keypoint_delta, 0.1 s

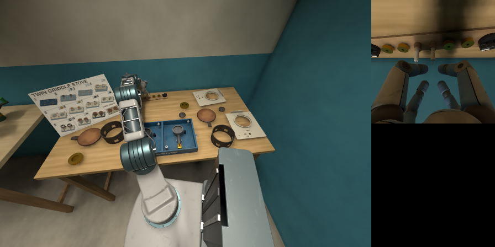R -361 614 922, -9 71 70, -76 -50 41, 38, tips 0 -29 158, 28 0 158, 0 28 157, -28 0 158. Base. Head -83 49. Camera 714, 0 75 66, 100 0 0

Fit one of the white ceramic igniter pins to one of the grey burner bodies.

R501509500503503498497498502t500500500i500500500m500500500r500500500 B500500500
